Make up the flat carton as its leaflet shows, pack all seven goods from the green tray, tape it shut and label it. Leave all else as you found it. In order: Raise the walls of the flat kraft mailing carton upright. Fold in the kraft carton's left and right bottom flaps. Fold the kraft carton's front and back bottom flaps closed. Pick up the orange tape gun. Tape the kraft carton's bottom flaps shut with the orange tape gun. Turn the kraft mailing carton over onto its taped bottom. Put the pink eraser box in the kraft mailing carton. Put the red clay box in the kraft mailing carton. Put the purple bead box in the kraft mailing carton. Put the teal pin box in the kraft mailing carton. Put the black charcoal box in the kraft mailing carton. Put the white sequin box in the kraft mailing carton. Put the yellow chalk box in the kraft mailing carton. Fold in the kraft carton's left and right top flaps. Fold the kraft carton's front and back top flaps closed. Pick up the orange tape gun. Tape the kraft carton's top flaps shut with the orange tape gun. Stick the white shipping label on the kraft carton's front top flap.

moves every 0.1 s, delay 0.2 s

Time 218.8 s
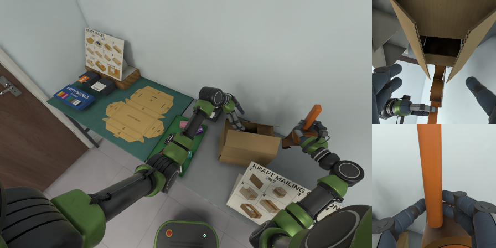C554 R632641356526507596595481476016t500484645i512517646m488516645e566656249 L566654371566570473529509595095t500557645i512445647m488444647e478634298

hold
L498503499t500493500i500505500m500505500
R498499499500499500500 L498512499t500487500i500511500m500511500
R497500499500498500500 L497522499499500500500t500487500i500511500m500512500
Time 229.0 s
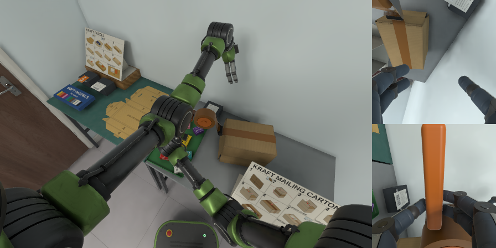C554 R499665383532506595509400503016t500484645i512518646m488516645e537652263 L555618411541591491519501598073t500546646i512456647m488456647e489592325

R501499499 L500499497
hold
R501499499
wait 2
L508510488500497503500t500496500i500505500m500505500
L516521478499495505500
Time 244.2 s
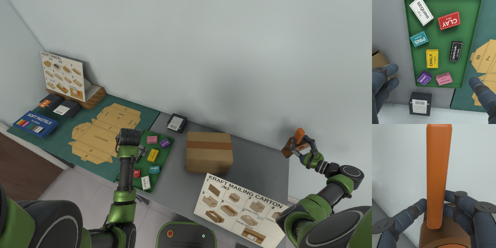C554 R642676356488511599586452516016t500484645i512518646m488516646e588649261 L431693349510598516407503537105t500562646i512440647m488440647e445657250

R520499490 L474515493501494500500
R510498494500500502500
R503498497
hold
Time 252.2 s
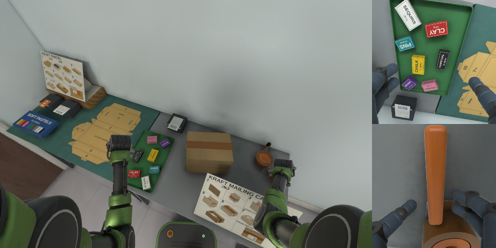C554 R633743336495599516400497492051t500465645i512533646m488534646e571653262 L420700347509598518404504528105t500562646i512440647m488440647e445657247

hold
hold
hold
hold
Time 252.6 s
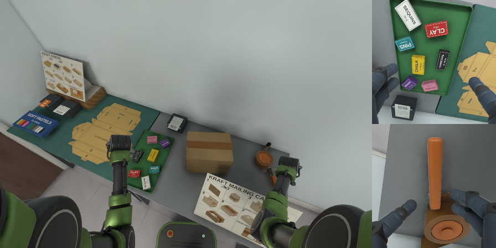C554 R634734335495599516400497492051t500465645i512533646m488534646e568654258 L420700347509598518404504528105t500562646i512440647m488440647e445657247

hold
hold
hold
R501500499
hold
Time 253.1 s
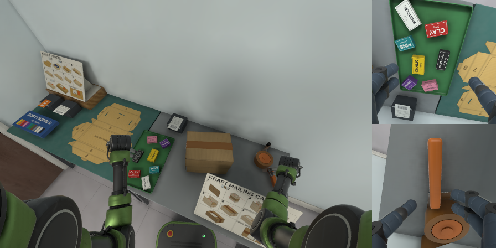C554 R634734335495599516400496492051t500465645i512533646m488534646e568654258 L420700347509598518404504528105t500562646i512440647m488440647e445657247

hold
hold
R498492505497499501500t500497500i500503500m500503500 L515498500502506496500
R497484511493498503500t500489500i500511500m500511500 L531497501504514492500
R496477517490497504500t500481500i500519500m500519500 L548496501506521489500
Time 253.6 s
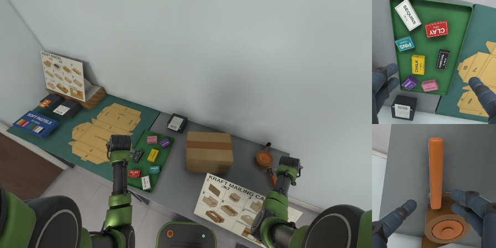C554 R634734335495599516400496492051t500465645i512533646m488534646e568654258 L420700347509598518404504528105t500562646i512440647m488440647e445657247

R496473520487496505500t500475500i500525500m500525500 L557495502507524487500
R495471521486495505500t500473500i500523501m500523501 L564494502509526484500
R495468523485495506500t500478500i500523500m500523500 L569493503510528482500
R494466523485495506500t500487500 L572492503511528481500
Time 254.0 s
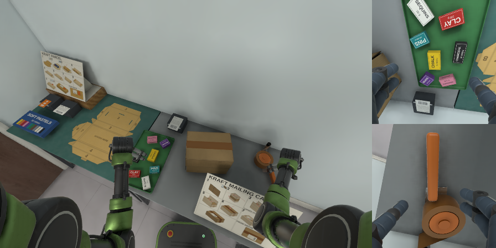C554 R633727340491599504401491489093t500444646i512554647m488554647e573652267 L435698348524595520413512549105t500562646i512440647m488440647e446657243

R493464524485494507500t500493499i500509499m500509499 L574492502512528480500
R493463523486494507500 L575492502513527478500
R493463523486494507500 L576492502513525477500
R493463522487494506500 L576492501513524476500
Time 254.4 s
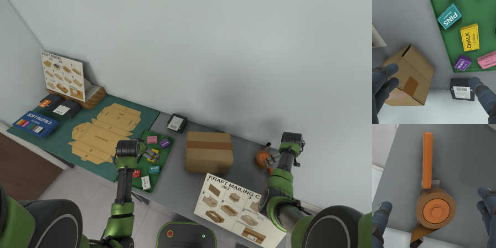C554 R631718346485598489402484486126t500426646i512573647m488573647e577647277 L456696349546587520433519571105t500562646i512440647m488440647e446656240

R492463522487493506500 L575491501512522476500
R492464521488493506500 L574491501511520476500
R492465520488493506500 L571491501510518477500
R492467518489494506500 L567492501509516478500
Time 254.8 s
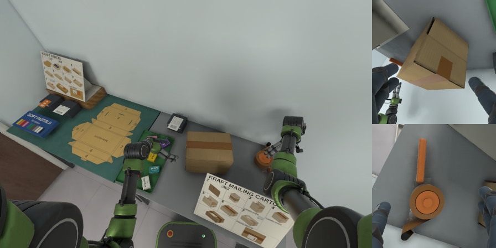C554 R629707353480594474405475482126t500425645i512574647m488574646e582640289 L481694350570570515460521589105t500562646i512440647m488440647e445656240

R493469516491494506500 L562492500508514479500
R493472514492495505500 L556493500506511481500
R494476511494495504500 L548493500505509484500
R495483507 L532495499503506489500
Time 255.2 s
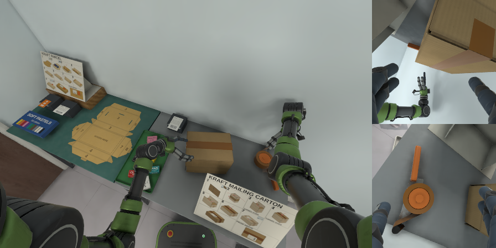C554 R627696359476589460408466479126t500425645i512574647m488574646e585630300 L504691350586550506483518597105t500562646i512440647m488440647e445657244

R497490503498498502500 L517497499
hold
hold
hold
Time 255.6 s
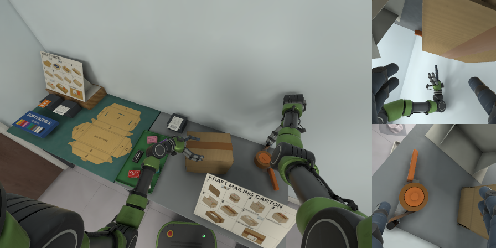C554 R625690362475586455411462477126t500425645i512574647m488574646e586624305 L516689350593537500493516598105t500562646i512440647m488440647e446657248

hold
B501503499
B503513494
R498499499500500499500 B507526488
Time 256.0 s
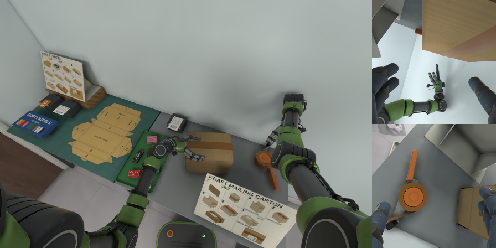C554 R625690362474585454411461477126t500425645i512574647m488574646e586624306 L517689350593536500494516599105t500562646i512440647m488440647e446657249

B511539482
B514550479
B516557476
B517559474
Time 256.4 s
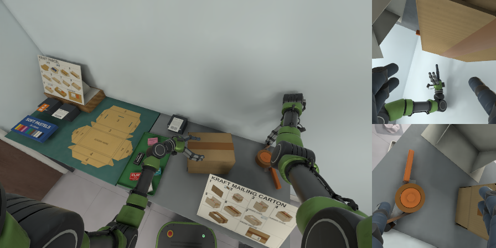C554 R623690363474585454411461477126t500425645i512574647m488574646e583624307 L515689351593537500493516599105t500562646i512440647m488440647e442657250

B517558474
B516553476
R504500498 B513545479
B510534484
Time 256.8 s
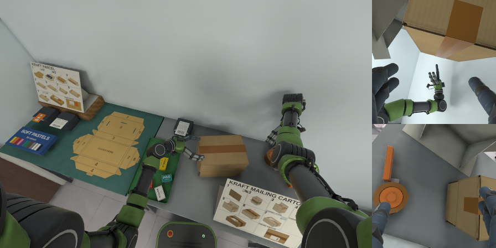C554 R626690362475585454411462477126t500425645i512574647m488574646e586624306 L518689351593536500494516599105t500562646i512440647m488440647e445657250

B506522490
hold
hold
hold
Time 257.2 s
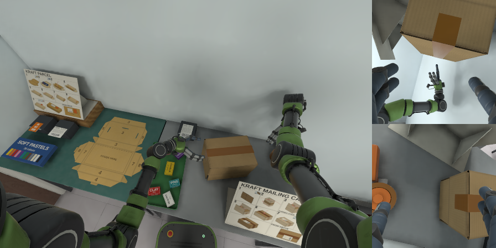C554 R626689362475585454411462477126t500425645i512574647m488574646e588624305 L518689350593536500494516599105t500562646i512440647m488440647e448657248

hold
hold
hold
hold
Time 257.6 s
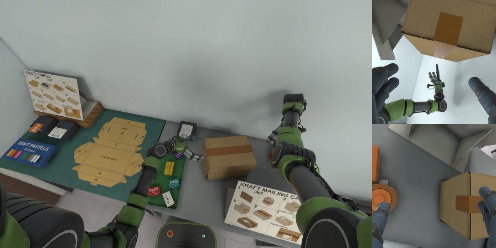C554 R625690362475585454411461477126t500425645i512574647m488574646e585624306 L516689351593537500494516599105t500562646i512440647m488440647e444657249

hold
hold
hold
hold
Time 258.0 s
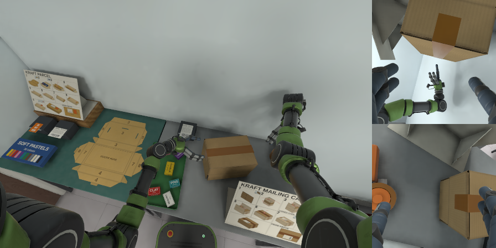C554 R625690362475585454411462477126t500425645i512574647m488574646e587624306 L517689350593536500494516599105t500562646i512440647m488440647e446657249

hold
hold
hold
R498500499 L498501499
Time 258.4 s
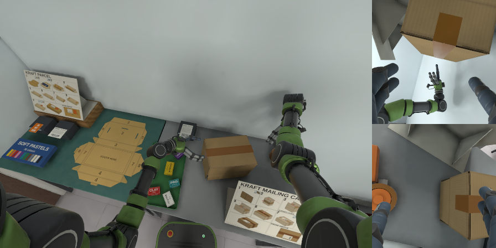C554 R625690362475585454411461477126t500425645i512574647m488574646e586624306 L517689350593537500494516599105t500562646i512440647m488440647e445657249

R499506498e501505502 L499506499e500507502
R499514498e501513502 L499514499e500515502
R499522498e501521502 L500523499e500523502
R499529499e501524502 L500530499e501527502
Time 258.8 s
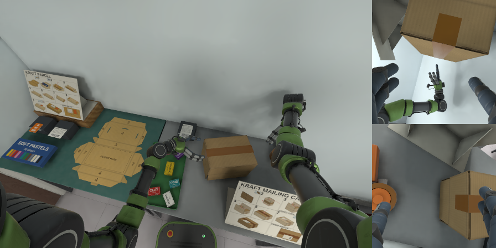C554 R625690362475585454411461477126t500425645i512574647m488574646e586625306 L517689350593536500494516599105t500562646i512440647m488440647e446657249

R499532499e501525503 L499533499e501528502
R499531499e501525503 L499531499e500528502
R499528499e501525502 L499529499e500528502
R499526499e501526502 L499527499e500528502
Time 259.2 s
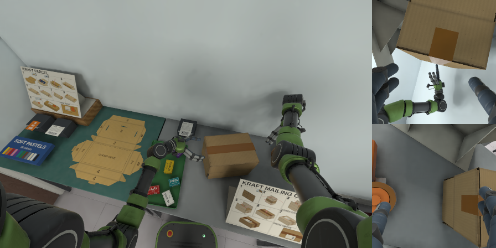C554 R625691362475585454411461477126t500425645i512574647m488574646e586625306 L517690350593536500494516599105t500562646i512440647m488440647e446658249

R499526499e500526502 L499527498e500528501
R499527499e500526502 L499527499e500528502
R499526499e500526501 L499527499e500528501
R499527499e500526502 L499527499e500528502
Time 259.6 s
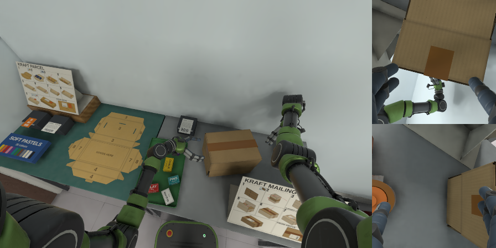C554 R625692362475585454411461477126t500425645i512574647m488574646e586623306 L517691351593536500494516599105t500562646i512440647m488440647e446657249

R499526499e500527501 L499527499e500528501
R499526498e500527501 L499526499e500528501
R499522498e500527501 L499523499e500528501
R499515498e500523501 L499516499e500523501
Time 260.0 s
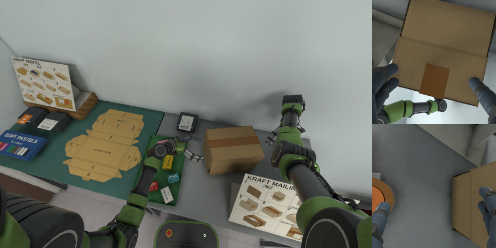C554 R625692362475585454411461477126t500425645i512574647m488574646e586623306 L517691350593536500494516599105t500562646i512440647m488440647e446657249

hold
hold
hold
hold
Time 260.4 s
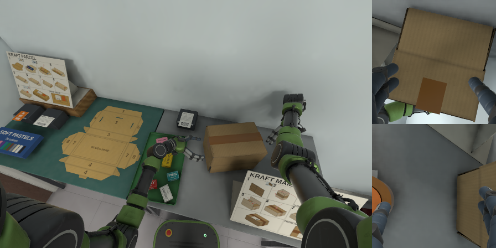C554 R625690362475585454411461477126t500425645i512574647m488574646e586624306 L517689350593536500494516599105t500562646i512440647m488440647e446657249

R494506499 L502501499
R490512500500499500500 L505502499
R487517501 L507503499500499500500
R485518501 L508504499
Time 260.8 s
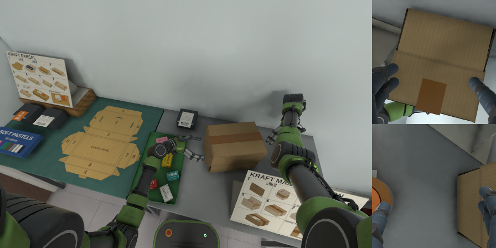C554 R625691362475585454411461477126t500425645i512574647m488574646e586624306 L517689351593536500494516599105t500562646i512440647m488440647e446657249

R484513500 L510503500
R483507498 L513501500
R483502497 L513500500
R484500497 L512500500
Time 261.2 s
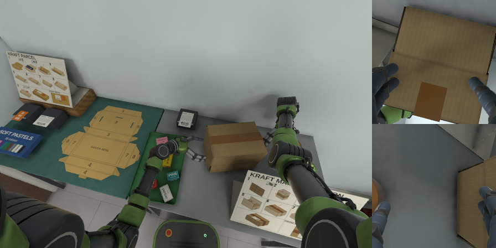C554 R620696363475585454411461476126t500425645i512574647m488574646e584624307 L520690351593536501493516598105t500562646i512440647m488440647e446657250

R486498498 L509499500
R487499498 L507499500
R490499498
R492499498
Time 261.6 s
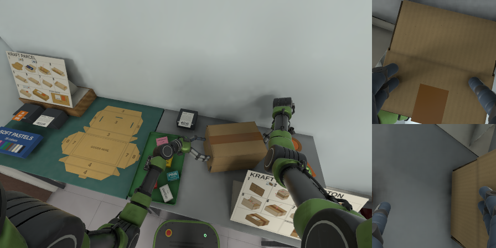C554 R615696362475585454411461476126t500425645i512574647m488573647e581628304 L524690351593537501493516598105t500562646i512440647m488439646e447657251

hold
R495501498m500507498
Rm500509497
Rm500511496
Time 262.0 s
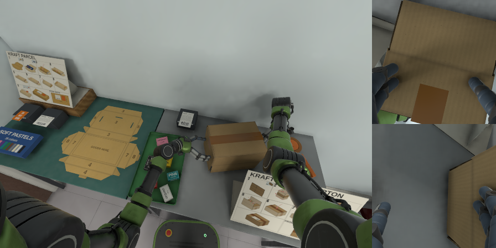C554 R614696362475585454411461476126t500425645i512574647m488567649e580628304 L524690351593537501493516598105t500562646i512440647m488439646e447657251

Rm500513495
Rm500514494
R497498498m500516494 L502496500499500499500
R496492498501500500500m500517493 L502490500496500498500
R496485498502500500500m500518493 L502484500491500497500
R496478499504500500500m500520492 L502479500485500497500
R496475502505499500500m500521491 L502477502478499495500m500500501
R496475507506498501500m500523490 L501477505472497494500m500500501
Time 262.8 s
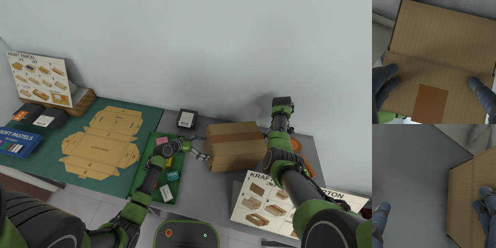C554 R614694362475585455411461476126t500425645i512574647m488566649e580629303 L524688351594535500493520598105t500562646i512440647m488439646e447657252

R495478511507498501500m500524489 L501481507468495492500
R494481514508498501500m500525488 L501485509467494491500
R493486515508498501500m500526487 L501491508466493490500
R493491515508498502500m500526486 L501495508466492489500
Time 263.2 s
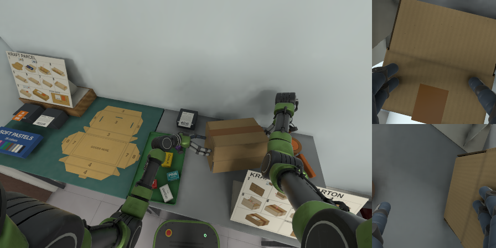C554 R614686365476589461412463471126t500425645i512574647m488568649e579631301 L524681353596527494492550586105t500562646i512440647m488439647e448656258

R493495515507498502500m500527485 L501499507466490489500
R493497515507497502500m500528485 L502501506466489489500
R493499515507497502500m500528485 L502503506466488489500
R493500515508497501500m500528485 L503504506466487490500m500501500
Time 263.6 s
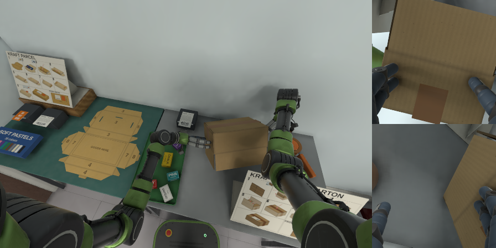C554 R613683370475591468413464466126t500425645i512574647m488570648e579631302 L523679355599512496493579561105t500561646i512440647m488439647e449655263

R493501515508498501500m500528485 L503504506466486491500
R492502515508498502500m500528485 L503504505466485492500t500501499
R492502515507498502500m500528485 L503504505466485493500
R492503515507498502500 L503505504465485493500
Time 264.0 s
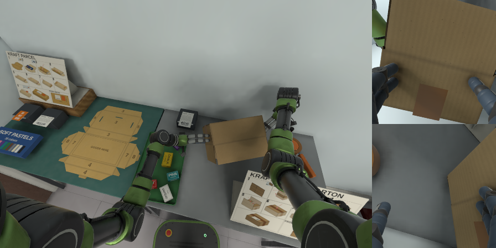C554 R612683376475593475414466461126t500425645i512574647m488572647e579630302 L523680358600501508497596528105t500561646i512440647m488439646e449655264

R492503515507498502500 L504505504465485494500t500501500m500502501
R492503515508498502500 L504504505465485494500
R492503515508497502500 L504503505465485495500
R492503515508497502500m500526484 L503502506465485496500
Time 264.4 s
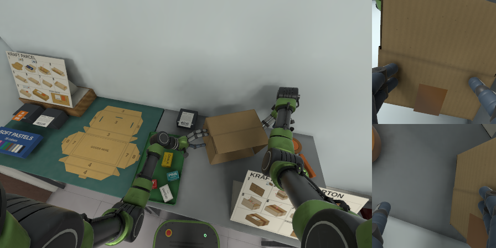C554 R611684380474594480416467457126t500425645i512574647m488574647e580630303 L523682360597499523503600494106t500561645i512439646m488438646e449655264

R491503515507497502500 L503502506465486497500t500501501m500499500
R491503515507498502500 L503501507465486497500m500499500
R491503515507498502500m500526485 L503501507465488498500
R492503514507498502500 L504501508465489498500i500501501
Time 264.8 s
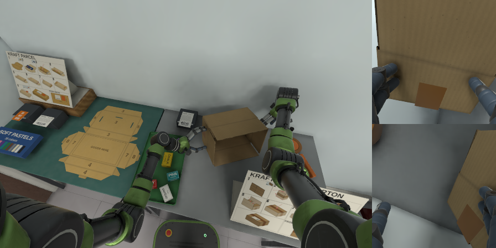C554 R610685386472595488418470451126t500425645i512574647m488574646e580629304 L522684362591506540514588454105t500562645i512439646m488440647e449655264

R491503514508498502500 L504500508464491497500i500501501
R491503515508498502500 L504500509464492497500
R491505514509498502500 L504502510464493496500
R490508514509498502500 L503506510465494496500i500501501
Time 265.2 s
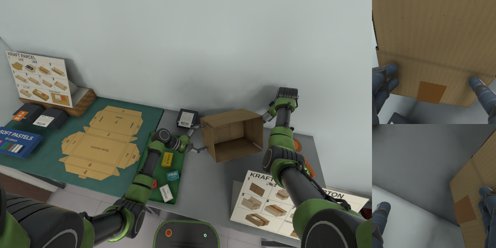C554 R610686392470595495420472446126t500425645i512574647m488574647e580628304 L522685364587520546524563426106t500562646i512439646m488439647e450654268

R491512513509498503500 L503510510465495495500
R491517512509498503500m500525484 L503514510466497494500
R492523509509498503500 L503520509467498492500t500499500
R492530507510499503500 L504527508469499492500
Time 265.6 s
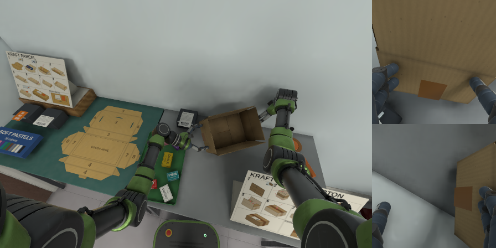C554 R609688396468595502422475442126t500425645i512574647m488574647e580628304 L521687367585532542531534411106t500563646i512440647m488439647e451652275

R493535506508499502500t500493498m500526484 L504529506473499492500t500498500i500499500
R493534504506499502500t500489496 L504526505480499494500
R494528504504498501500t500486495 L504520504488499496500t500498500
R495521503503498501500t500483493m500527484 L504512503t500497501i500499500
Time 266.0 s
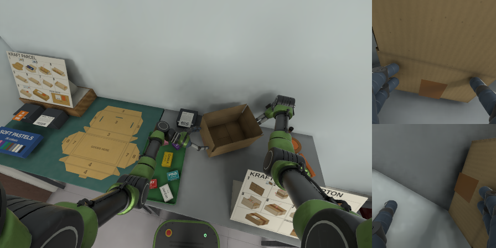C554 R608697399466593511423479440121t500435649i512574647m488573647e581630304 L521696370588537530533496406106t500563645i512440647m488439647e453646291

R496514503t500480492m500527484 L504506502
R496511503t500477491 L503503502
R499510504t500475489 L501503502t500496501
R502508506t500473488m500523487 L498503501t500495502
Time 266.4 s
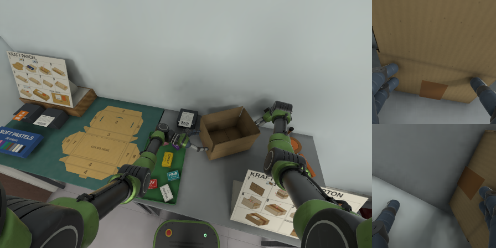C554 R608702400465593513423479440120t500437650i512574647m488575645e582629304 L521700370589537527533488406107t500564645i512439647m488439647e454644295

R505506507t500472486 L496502500t500494502
R508504508t500470485m500518490 L493502499t500493502
R509501509t500468483m500513492 L494501500t500494502
Rt500466481m500507495 L496501501t500494501i500504500m500503500
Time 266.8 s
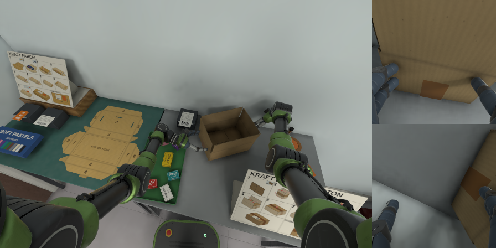C554 R609704400464592512423477440126t500436650i512574647m488584642e583627306 L520700369589537526533488406109t500565645i512439647m488439647e453644296

R507499509t500464479m500501499 Lt500492501i500507501m500506501
Rt500463479m500497502 Lt500501500i500499500m500500499
Rt500462480m500493505 Lt500503499i500497500
Rt500461479m500489506 Lt500505499m500496499
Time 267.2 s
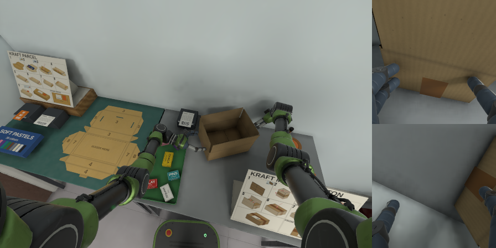C554 R610705400464593512423478440126t500437649i512574647m488592637e584626307 L519701369589537527534488407098t500558646i512443647m488443647e453645294

Rt500461478m500486507 Lm500498500
Rt500461477m500488506 Lt500501500
hold
Rm500496502 L504502502t500499500
